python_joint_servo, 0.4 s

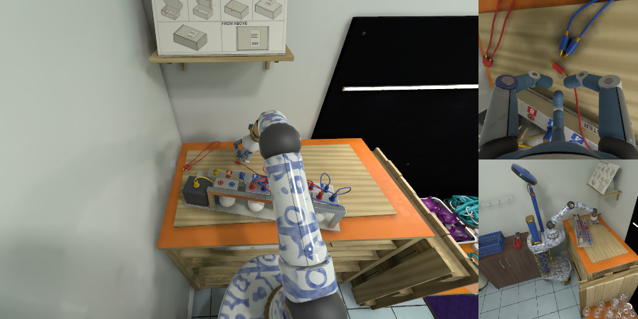R joints -10 53 -16 71 44 53 93, 686 97 939, 19 36 -91, -43 -81 -41, 20, tips 0 -18 132, 15 9 132, -15 9 132. Torso joints 571. Base. Head -3 46. Camera 21 147 1597, 70 -4 -72, -5 -100 0
arm.servo_j([-0.169, 0.916, -0.281, 1.244, 0.765, 0.933, 1.624])
arm.gripper.move(0.020)
arm.move_thumb(0.000, -0.018, 0.132)
arm.move_index(0.015, 0.009, 0.132)
arm.move_middle(-0.015, 0.009, 0.132)
torso.move(0.571)
base.move(0.000, 0.000, 0.000)
head.move(-0.052, 0.800)

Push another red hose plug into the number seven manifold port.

arm.servo_j([-0.146, 0.985, -0.243, 1.264, 0.810, 0.842, 1.568])
arm.move_thumb(0.000, -0.017, 0.132)
arm.move_index(0.016, 0.009, 0.132)
head.move(-0.052, 0.801)
